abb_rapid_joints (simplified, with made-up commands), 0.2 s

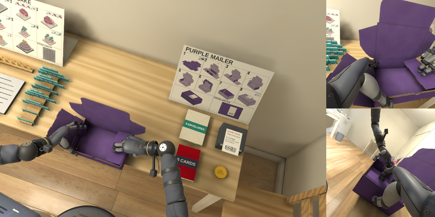R joints 28 34 -40 83 104 -69 -82, 461 -96 63, -4 42 -90, -9 90 43, 55, tips 15 12 124, 23 82 125, 6 83 125, -10 40 67, -21 39 60. L joints 17 53 -61 117 -11 -30 113, 450 102 69, 19 -68 -71, -98 -15 -12, 96, tips 15 17 121, 21 -109 123, 4 -110 123, -13 -111 120, -29 -108 100. Torso joints 783. Base. Camera 130 -278 1265, 44 6 -89, 31 -95 9
T_ROB_R: MoveAbsJ [27.7,34.5,-39.9,83.4,104.5,-69.3,-82.0], v10, fine, tool0;
T_ROB_R: g_MoveTo 55.1;
T_ROB_R: Set_thumb [15.2,12.4,123.9];
T_ROB_R: Set_index [23.3,82.2,125.2];
T_ROB_R: Set_middle [6.2,82.9,125.0];
T_ROB_R: Set_ring [-10.0,40.1,66.6];
T_ROB_R: Set_little [-21.4,39.0,60.1];
T_ROB_L: MoveAbsJ [16.8,52.9,-60.6,116.9,-10.7,-30.3,113.2], v10, fine, tool0;
T_ROB_L: g_MoveTo 96.0;
T_ROB_L: Set_thumb [15.0,16.6,121.0];
T_ROB_L: Set_index [20.7,-109.0,122.7];
T_ROB_L: Set_middle [4.1,-110.2,123.4];
T_ROB_L: Set_ring [-12.9,-110.5,119.6];
T_ROB_L: Set_little [-28.7,-108.2,99.8];
Set_torso [783.4];
Set_base [0.0,0.0,0.0];

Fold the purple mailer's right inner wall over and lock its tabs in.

T_ROB_R: MoveAbsJ [31.3,35.7,-45.0,85.8,98.7,-68.0,-76.6], v150, fine, tool0;
T_ROB_R: g_MoveTo 49.9;
T_ROB_R: Set_thumb [15.2,17.4,123.9];
T_ROB_R: Set_index [23.3,80.2,125.2];
T_ROB_R: Set_middle [6.3,80.9,125.0];
T_ROB_R: Set_ring [-10.0,40.1,65.6];
T_ROB_R: Set_little [-21.4,39.0,59.1];
T_ROB_L: MoveAbsJ [17.2,52.6,-61.1,116.2,-9.7,-29.8,113.2], v20, fine, tool0;
T_ROB_L: Set_thumb [15.0,14.3,121.2];
T_ROB_L: Set_index [20.6,-109.1,122.7];
T_ROB_L: Set_middle [-9.8,-105.9,123.2];
T_ROB_L: Set_ring [-0.9,-102.4,120.8];
T_ROB_L: Set_little [-28.7,-108.4,99.9];
